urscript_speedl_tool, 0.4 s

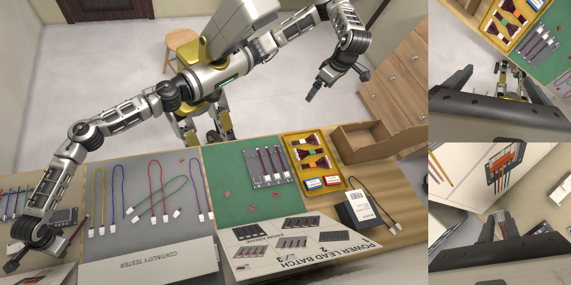R -443 861 30, -8 97 -24, -95 0 30, 23. L 434 609 554, 0 100 0, -79 0 -61, 110. Base. Camera 914, 7 88 47, 100 -8 0

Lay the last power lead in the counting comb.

speedl(in_tool([0.033, -0.009, -0.062, -0.01, -0.03, 0.00]), a=5) # right
rq_move(254) # right
speedl(in_tool([0.000, 0.000, 0.000, 0.00, 0.00, 0.00]), a=5) # left
rq_move(0) # left
set_base([0.000, 0.000, 0.000])
